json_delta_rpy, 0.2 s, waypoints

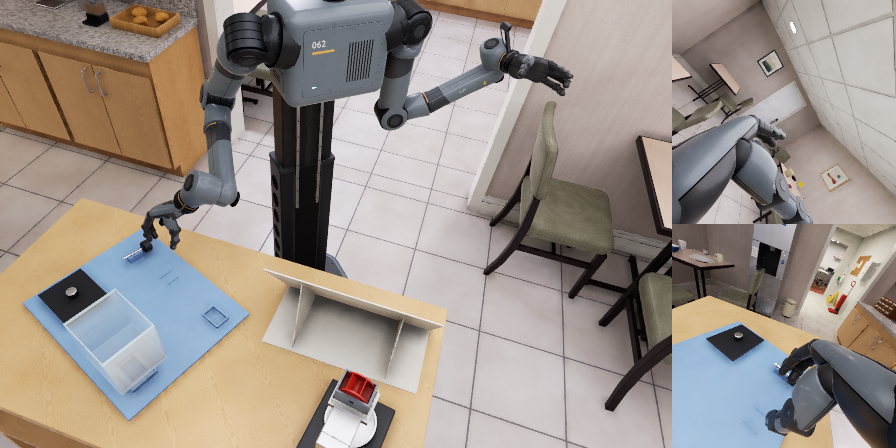R 176 -528 153, 19 -23 -95, -77 -64 0, 52, tips 17 12 123, 27 81 124, 6 81 125, -13 41 66. L 341 484 542, 82 -56 13, -57 -82 1, 96, tips 17 13 122, 29 -106 123, 6 -107 125, -18 -107 121. Base. Camera 1077 -512 1105, -60 34 -73, 43 90 7

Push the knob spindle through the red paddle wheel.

{"right": {"position": {"x": -48.2, "y": -16.6, "z": -21.0}, "rotation": {"roll": -0.1, "pitch": -0.5, "yaw": -6.5}, "thumb": {"thumb_x": 0.1, "thumb_y": -0.1, "thumb_z": 0.0}, "index": {"index_x": 0.1, "index_y": 0.2, "index_z": 0.0}, "middle": {"middle_x": 0.0, "middle_y": 0.4, "middle_z": -0.2}, "ring": {"ring_x": -0.2, "ring_y": 0.0, "ring_z": 0.1}}, "left": {"position": {"x": 0.2, "y": -0.1, "z": 0.0}}, "base": {"forward": 0.0, "left": -0.1, "turn_left": 0.0}}
